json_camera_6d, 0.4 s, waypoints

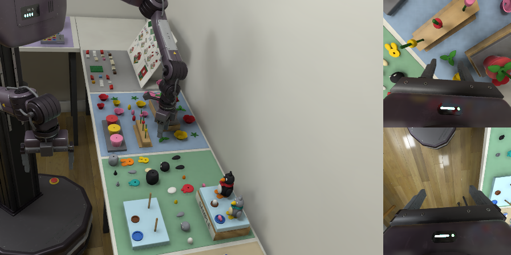R -422 114 1089, -16 79 59, 95 -3 30, 110. L -119 14 1520, -17 79 59, 33 -52 79, 53. Base. Camera 975, 16 -79 -59
{"right": {"position": [-0.422, 0.114, 1.089], "rotation": [-0.256, -0.613, 0.747, 0.953, -0.029, 0.302], "gripper": 0.110}, "left": {"position": [-0.119, 0.014, 1.520], "rotation": [-0.929, -0.327, 0.174, 0.330, -0.517, 0.789], "gripper": 0.053}, "base": [0.000, 0.000, 0.000]}

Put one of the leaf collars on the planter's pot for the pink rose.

{"right": {"position": [-0.422, 0.115, 1.089], "rotation": [-0.256, -0.614, 0.747, 0.953, -0.029, 0.302], "gripper": 0.110}, "left": {"position": [-0.125, 0.043, 1.541], "rotation": [-0.924, -0.334, 0.185, 0.343, -0.512, 0.788], "gripper": 0.054}, "base": [0.000, 0.000, 0.000]}
